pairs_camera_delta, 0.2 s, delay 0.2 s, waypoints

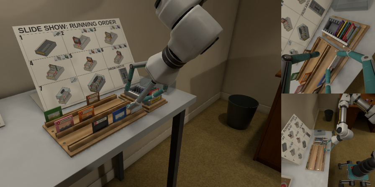R -22 14 607, -47 47 75, 54 82 -18, 56, tips 0 -34 199, 31 17 199, -30 17 199. Base. Camera 350, 0 -89 -45

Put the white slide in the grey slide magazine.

position x=+0 y=-1 z=+0 rotation rx=+0.2 ry=-0.1 rz=+0.0 grip=-1 thumb thumb_x=+0 thumb_y=+0 thumb_z=+1 index index_x=-1 index_y=+0 index_z=+0 middle middle_x=+0 middle_y=+0 middle_z=+1 | base forward=+0 left=+0 turn_left=+0.0
